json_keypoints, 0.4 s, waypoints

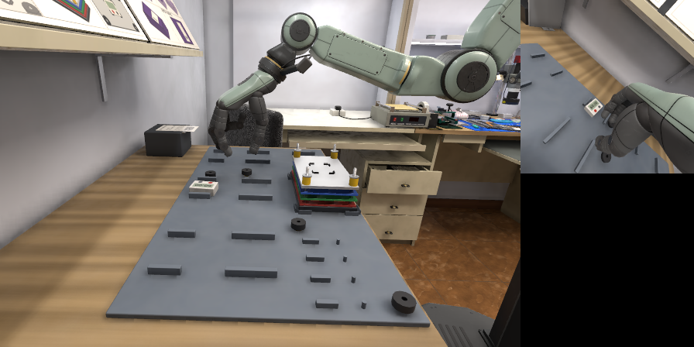R 709 92 99, -1 0 -100, 95 30 -1, 38, tips 19 27 149, 31 84 150, 8 85 150, -13 48 80. Base. Camera 569 716 281, 14 -92 -36, -99 -16 3
{"arm": {"points": [710.4, 91.0, 219.5, 681.1, 82.7, 99.8, 736.4, 100.3, 99.1], "thumb": [19.4, 27.3, 148.6], "index": [30.9, 83.8, 149.9], "middle": [7.9, 84.9, 149.6], "ring": [-13.2, 48.3, 79.6]}, "base": [0.0, 0.0, 0.000]}

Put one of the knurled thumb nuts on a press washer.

{"arm": {"points": [787.2, 64.5, 193.0, 759.7, 66.5, 73.1, 813.4, 61.9, 72.8], "thumb": [19.4, 29.9, 148.6], "index": [30.4, 83.0, 149.9], "middle": [7.9, 82.7, 149.6], "ring": [-14.2, 48.3, 79.6]}}
